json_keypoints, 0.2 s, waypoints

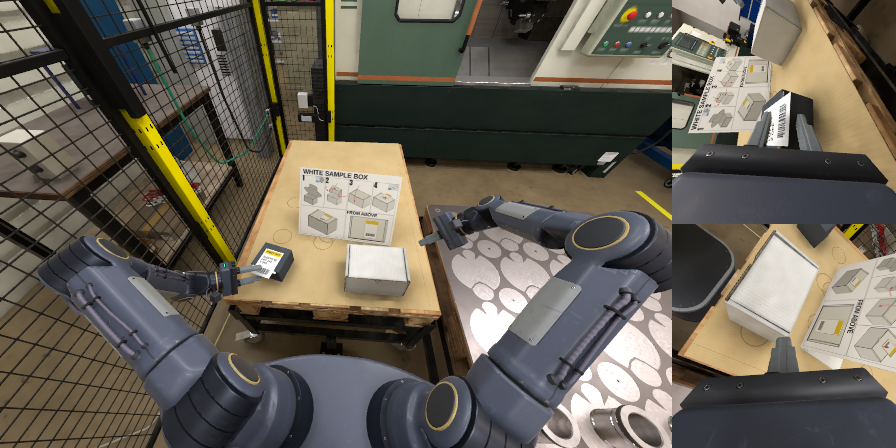R 538 -250 341, 5 63 -78, 79 45 42, 0. L 436 324 226, 48 -82 -32, -41 11 -91, 36. Base. Head 5 48. Camera 51 7 952, 66 6 -75, 9 -100 0
{"right": {"points": [531.3, -325.3, 434.6, 529.8, -254.7, 337.1, 545.5, -245.6, 345.5]}, "left": {"points": [378.0, 422.3, 264.3, 424.5, 327.2, 201.2, 447.4, 321.3, 251.7]}, "base": [0.0, 0.0, 0.000], "head": [0.086, 0.839]}

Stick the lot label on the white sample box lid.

{"right": {"points": [531.4, -325.4, 434.6, 528.6, -255.3, 336.6, 546.7, -244.9, 346.2]}, "left": {"points": [377.7, 422.3, 264.6, 425.5, 326.9, 204.5, 445.6, 321.7, 248.7]}, "base": [0.2, -0.1, 0.000]}
